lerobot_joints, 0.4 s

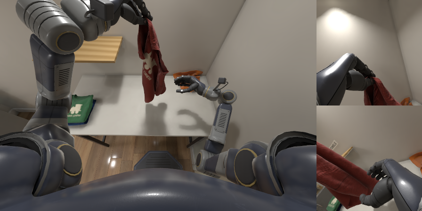R joints 19 10 1 100 76 -80 15, 473 -104 262, -5 98 -21, 100 5 0, 54, tips 15 13 124, 21 81 125, 4 82 125, -13 82 122, -28 84 110. L joints 34 72 -40 119 50 -69 49, 491 34 546, 46 -61 -65, -73 16 -67, 0, tips 14 -41 125, 23 -51 126, 5 -51 126, -13 -47 121, -28 -49 109. Torso joints 630. Base. Head 0 60. Camera 100 0 695, 50 0 -87, 0 -100 0
{"right_j1.pos": 19.4, "right_j2.pos": 9.6, "right_j3.pos": 0.8, "right_j4.pos": 100.0, "right_j5.pos": 76.0, "right_j6.pos": -79.8, "right_j7.pos": 14.5, "right_grip.pos": 56, "right_thumb_x.pos": 14.8, "right_thumb_y.pos": 12.6, "right_thumb_z.pos": 124.0, "right_index_x.pos": 20.9, "right_index_y.pos": 81.2, "right_index_z.pos": 125.5, "right_middle_x.pos": 3.8, "right_middle_y.pos": 81.5, "right_middle_z.pos": 125.1, "right_ring_x.pos": -12.9, "right_ring_y.pos": 82.0, "right_ring_z.pos": 121.6, "right_little_x.pos": -27.8, "right_little_y.pos": 83.9, "right_little_z.pos": 109.7, "left_j1.pos": 34.2, "left_j2.pos": 72.5, "left_j3.pos": -40.1, "left_j4.pos": 118.7, "left_j5.pos": 50.1, "left_j6.pos": -69.3, "left_j7.pos": 49.3, "left_grip.pos": 0, "left_thumb_x.pos": 14.1, "left_thumb_y.pos": -40.7, "left_thumb_z.pos": 125.0, "left_index_x.pos": 22.5, "left_index_y.pos": -50.7, "left_index_z.pos": 125.8, "left_middle_x.pos": 4.7, "left_middle_y.pos": -50.8, "left_middle_z.pos": 125.6, "left_ring_x.pos": -12.6, "left_ring_y.pos": -46.8, "left_ring_z.pos": 121.2, "left_little_x.pos": -27.7, "left_little_y.pos": -48.8, "left_little_z.pos": 109.2, "t1.pos": 630.3, "forward.pos": 0.0, "left.pos": 0.0, "turn_left.pos": 0.0, "pan.pos": -0.1, "tilt.pos": 59.9}

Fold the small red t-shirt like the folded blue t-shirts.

{"right_j1.pos": 22.0, "right_j2.pos": 9.6, "right_j3.pos": -2.2, "right_j4.pos": 100.0, "right_j5.pos": 76.3, "right_j6.pos": -79.4, "right_j7.pos": 14.7, "right_grip.pos": 56, "right_thumb_x.pos": 14.8, "right_thumb_y.pos": 12.6, "right_thumb_z.pos": 123.9, "right_index_x.pos": 21.0, "right_index_y.pos": 81.9, "right_index_z.pos": 125.4, "right_middle_x.pos": 4.0, "right_middle_y.pos": 82.3, "right_middle_z.pos": 124.8, "right_ring_x.pos": -12.9, "right_ring_y.pos": 82.1, "right_ring_z.pos": 121.6, "right_little_x.pos": -27.8, "right_little_y.pos": 84.0, "right_little_z.pos": 109.6, "left_j1.pos": 34.1, "left_j2.pos": 72.5, "left_j3.pos": -40.1, "left_j4.pos": 118.7, "left_j5.pos": 50.1, "left_j6.pos": -69.3, "left_j7.pos": 49.4, "left_grip.pos": 0, "left_thumb_x.pos": 19.0, "left_thumb_y.pos": -71.7, "left_thumb_z.pos": 109.8, "left_index_x.pos": 19.0, "left_index_y.pos": -32.8, "left_index_z.pos": 117.1, "left_middle_x.pos": 5.1, "left_middle_y.pos": -42.5, "left_middle_z.pos": 121.5, "left_ring_x.pos": -12.6, "left_ring_y.pos": -47.1, "left_ring_z.pos": 121.2, "left_little_x.pos": -27.6, "left_little_y.pos": -49.6, "left_little_z.pos": 109.1, "t1.pos": 630.2, "forward.pos": -0.1, "left.pos": 0.2, "turn_left.pos": 0.0, "pan.pos": -0.2, "tilt.pos": 59.8}
